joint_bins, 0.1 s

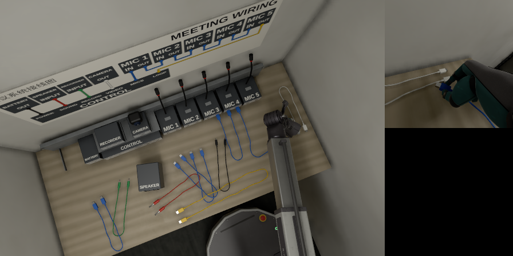R joints 23 76 256 -40 -84 136, 667 -406 57, 21 -27 -94, -82 -57 -2, 0, tips 16 37 121, 17 63 122, 7 32 72, -8 28 68, -17 30 61. Torso joints 699. Base. Camera 626 145 1404, 17 -7 -98, -42 -91 0

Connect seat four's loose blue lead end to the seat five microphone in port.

124 129 122 128 133 119 0 128 128 128 128 128 128 128 128 128 128 128 128 128 128 128 128 128 128 128
